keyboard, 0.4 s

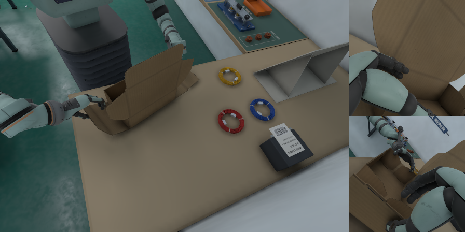R -207 513 300, 26 94 21, 72 -34 61, 39, tips 13 13 104, 18 64 105, 3 64 105. L 6 553 500, -73 15 -66, -64 17 75, 76, tips 20 5 103, 18 -83 106, 4 -84 105. Base. Camera 628, 9 86 50, 99 -10 0

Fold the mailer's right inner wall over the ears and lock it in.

R> d50 r25 w45 x3 thumb 0 2 0 L> z2 middle 0 1 1
